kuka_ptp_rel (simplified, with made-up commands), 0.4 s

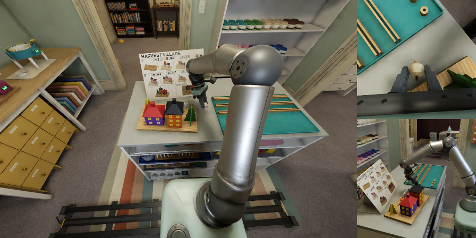R joints 13 30 26 94 -30 81 143, 515 -23 89, -26 -35 -90, -86 51 5, 32. Torso joints 485. Base. Head -2 51. Camera 8 147 590, 62 -2 -78, -3 -100 0

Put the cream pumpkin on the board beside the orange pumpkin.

PTP_REL {A1 3.51, A2 -1.95, A3 5.30, A4 -0.23, A5 9.34, A6 -5.83, A7 -10.67}
GRIP(0.4)
